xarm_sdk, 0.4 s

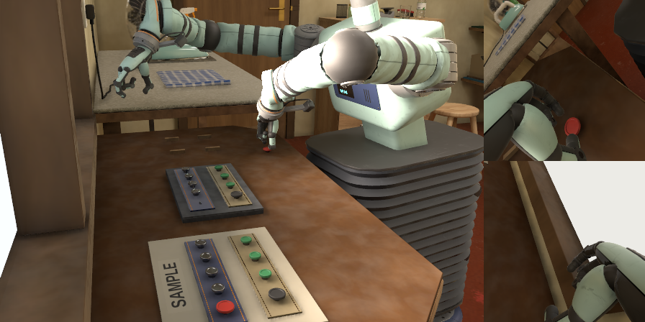R 679 -136 164, 0 0 -100, 91 42 0, 34, tips 12 8 93, 13 71 94, 6 36 62. L 377 -36 25, 0 0 -100, 13 99 0, 18, tips 14 -18 91, 14 -60 91, 5 -37 62. Base. Camera 926 990 406, -40 -85 -34, -91 42 0
right.set_servo_cartesian([679.3, -135.9, 164.1, 179.8, 0.1, 114.5])
right.set_gripper_position(354)
right.move_thumb(12.3, 7.5, 92.9)
right.move_index(12.5, 71.2, 93.6)
right.move_middle(5.6, 36.1, 62.4)
left.set_servo_cartesian([377.0, -35.6, 24.7, -179.9, -0.1, 172.6])
left.set_gripper_position(191)
left.move_thumb(13.6, -17.8, 90.9)
left.move_index(13.9, -60.4, 91.1)
left.move_middle(5.4, -36.6, 62.1)
base.move(0.0, 0.0, 0.0)

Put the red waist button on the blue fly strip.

right.set_servo_cartesian([679.3, -135.8, 164.1, 179.8, 0.1, 114.5])
right.set_gripper_position(357)
right.move_thumb(12.3, 7.4, 92.9)
right.move_index(12.2, 71.8, 93.9)
right.move_middle(5.6, 36.1, 62.5)
left.set_servo_cartesian([376.0, -35.6, 11.4, -179.9, -0.1, 172.6])
left.set_gripper_position(193)
left.move_thumb(13.7, -17.6, 90.9)
left.move_index(13.5, -60.5, 91.0)
left.move_middle(4.7, -36.7, 62.0)
base.move(-0.1, 0.1, 0.0)
